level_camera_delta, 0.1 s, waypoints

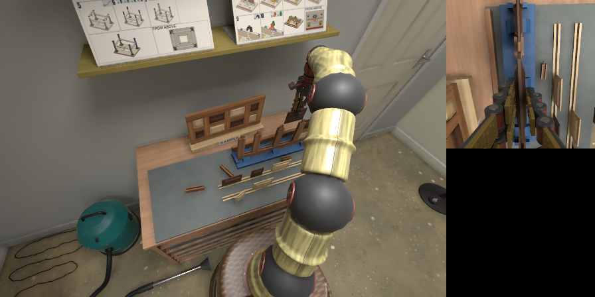R 370 640 724, 1 100 -2, 33 -2 -94, 13. Camera 945, 0 79 61, 100 0 0

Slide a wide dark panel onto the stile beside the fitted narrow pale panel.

R500524499502502500494
